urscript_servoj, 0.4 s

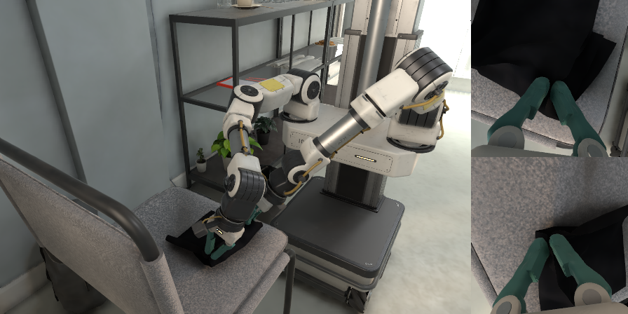R joints 16 85 71 59 81 -79 44, 631 -106 513, 24 -32 -92, 0 -95 32, 2. L joints 7 52 40 101 -35 10 -49, 494 -96 521, 27 -50 -82, -95 0 -31, 2. Torso joints 293. Camera 1052 268 1075, -71 -51 -49, -58 81 -2
servoj([0.2733, 1.4819, 1.2416, 1.0280, 1.4054, -1.3801, 0.7620]) # right
rq_move(247) # right
servoj([0.1279, 0.9124, 0.7048, 1.7702, -0.6044, 0.1785, -0.8517]) # left
rq_move(247) # left
set_torso([0.293])

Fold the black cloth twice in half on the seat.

servoj([0.1265, 1.5573, 1.2084, 0.8863, 1.3810, -1.3592, 0.7823]) # right
rq_move(255) # right
servoj([0.2193, 0.9815, 0.6868, 1.8113, -0.6493, 0.1151, -0.9220]) # left
rq_move(255) # left
